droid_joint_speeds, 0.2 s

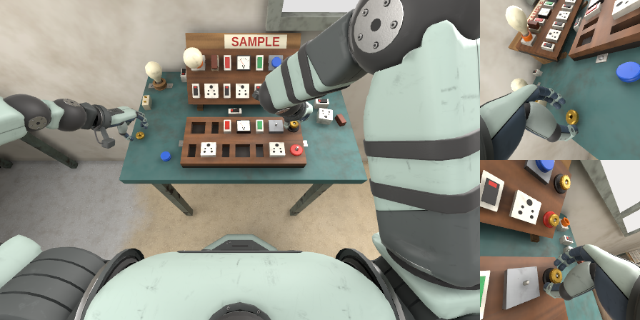R joints 135 -12 23 109 44 -8 59, 509 -161 56, 1 0 -100, 66 -75 1, 34, tips 12 16 105, 20 62 105, 5 63 105, -8 34 55. L joints 138 63 17 110 21 -4 -79, 488 324 34, 1 0 -100, -86 50 0, 42, tips 12 -12 104, 20 -67 105, 5 -67 105, -8 -34 55. Torso joints 658. Base. Head 0 63. Camera 117 2 571, 45 0 -89, 0 -100 0

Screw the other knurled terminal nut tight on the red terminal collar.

[0.01, 0.00, 0.00, 0.00, 0.00, -0.01, 0.00, 0.58, 0.000, 0.000, 0.000, 0.000, 0.000, 0.000, 0.000, 0.000, 0.000, 0.000, 0.000, 0.000, -0.03, 0.00, 0.00, -0.01, -0.02, 0.01, -0.01, 0.49, 0.000, -0.011, 0.000, 0.000, 0.008, 0.001, 0.004, 0.006, 0.000, 0.000, 0.000, 0.000, 0.000, 0.000, 0.000, 0.00, 0.00, 0.00]
